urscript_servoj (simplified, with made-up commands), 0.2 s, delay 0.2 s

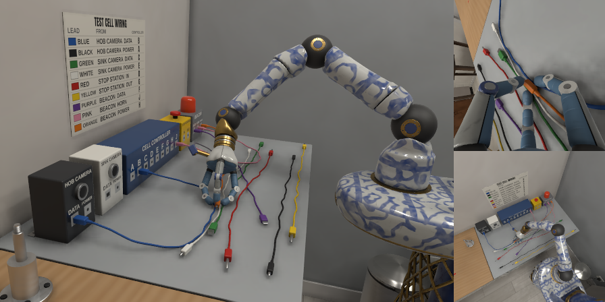R joints 19 55 36 93 25 45 67, 533 236 18, -12 72 -68, 11 -67 -73, 21, tips 0 -19 146, 17 8 146, -17 6 145. Torso joints 525. Base. Camera 312 1050 433, 23 -92 -32, -96 -26 7
servoj([0.3244, 0.9643, 0.6332, 1.6180, 0.4412, 0.7890, 1.1689])
rq_move(218)
set_thumb([0.000, -0.019, 0.146])
set_index([0.017, 0.008, 0.146])
set_middle([-0.017, 0.006, 0.145])
set_torso([0.525])
set_base([0.000, 0.000, 0.0000])

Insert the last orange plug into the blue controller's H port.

servoj([0.3396, 0.9880, 0.6474, 1.6193, 0.4516, 0.7786, 1.1388])
rq_move(255)
set_thumb([0.000, 0.003, 0.135])
set_index([-0.008, -0.005, 0.130])
set_middle([0.008, -0.005, 0.130])
